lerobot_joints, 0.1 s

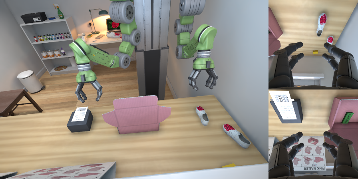R joints 41 -21 58 95 78 -150 -61, 419 -407 236, 38 -1 -93, 0 100 -1, 58, tips 19 -37 147, 18 37 147, -18 36 147, -18 -37 147. L joints -4 -34 55 114 58 -148 -27, 419 182 235, 38 0 -92, 0 100 0, 57, tips 18 37 146, 18 -37 146, -18 -37 146, -18 37 146. Torso joints 716. Base. Camera 922 -168 683, -77 -1 -64, 6 99 -9
{"right_j1.pos": 41.0, "right_j2.pos": -21.4, "right_j3.pos": 58.5, "right_j4.pos": 94.7, "right_j5.pos": 77.6, "right_j6.pos": -150.3, "right_j7.pos": -60.5, "right_grip.pos": 46, "right_thumb_x.pos": 18.5, "right_thumb_y.pos": -36.8, "right_thumb_z.pos": 146.9, "right_index_x.pos": 18.4, "right_index_y.pos": 36.7, "right_index_z.pos": 146.5, "right_middle_x.pos": -18.4, "right_middle_y.pos": 36.4, "right_middle_z.pos": 146.5, "right_ring_x.pos": -18.4, "right_ring_y.pos": -36.9, "right_ring_z.pos": 146.7, "left_j1.pos": -3.9, "left_j2.pos": -33.9, "left_j3.pos": 54.9, "left_j4.pos": 114.0, "left_j5.pos": 58.4, "left_j6.pos": -147.8, "left_j7.pos": -27.1, "left_grip.pos": 46, "left_thumb_x.pos": 18.3, "left_thumb_y.pos": 36.8, "left_thumb_z.pos": 146.0, "left_index_x.pos": 18.4, "left_index_y.pos": -36.6, "left_index_z.pos": 146.1, "left_middle_x.pos": -18.4, "left_middle_y.pos": -36.6, "left_middle_z.pos": 146.4, "left_ring_x.pos": -18.4, "left_ring_y.pos": 36.6, "left_ring_z.pos": 146.3, "t1.pos": 715.6, "forward.pos": 0.0, "left.pos": 0.0, "turn_left.pos": 0.0}

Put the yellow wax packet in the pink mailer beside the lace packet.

{"right_j1.pos": 41.0, "right_j2.pos": -21.5, "right_j3.pos": 58.5, "right_j4.pos": 94.7, "right_j5.pos": 77.6, "right_j6.pos": -150.3, "right_j7.pos": -60.5, "right_grip.pos": 46, "right_thumb_x.pos": 18.5, "right_thumb_y.pos": -37.5, "right_thumb_z.pos": 146.1, "right_index_x.pos": 18.4, "right_index_y.pos": 36.6, "right_index_z.pos": 146.6, "right_middle_x.pos": -18.4, "right_middle_y.pos": 36.8, "right_middle_z.pos": 146.5, "right_ring_x.pos": -18.4, "right_ring_y.pos": -37.2, "right_ring_z.pos": 146.7, "left_j1.pos": -3.9, "left_j2.pos": -33.9, "left_j3.pos": 54.9, "left_j4.pos": 114.1, "left_j5.pos": 58.4, "left_j6.pos": -147.8, "left_j7.pos": -27.1, "left_grip.pos": 46, "left_thumb_x.pos": 18.3, "left_thumb_y.pos": 36.6, "left_thumb_z.pos": 146.0, "left_index_x.pos": 18.4, "left_index_y.pos": -36.9, "left_index_z.pos": 146.1, "left_middle_x.pos": -18.4, "left_middle_y.pos": -36.9, "left_middle_z.pos": 146.4, "left_ring_x.pos": -18.4, "left_ring_y.pos": 36.9, "left_ring_z.pos": 146.4, "t1.pos": 715.6, "forward.pos": 0.0, "left.pos": 0.0, "turn_left.pos": 0.0}
